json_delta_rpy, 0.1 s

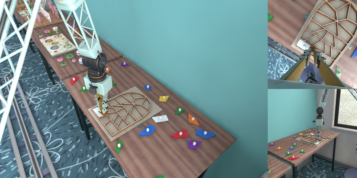R 560 318 82, 1 2 -100, 42 -91 -1, 13. Base. Camera 277 -363 863, 45 60 -66, 80 -60 0

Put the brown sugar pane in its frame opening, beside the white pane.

{"arm": {"position": {"x": -3.3, "y": -6.3, "z": -1.8}, "rotation": {"roll": -0.2, "pitch": 0.1, "yaw": -2.8}, "grip": 0.07}}
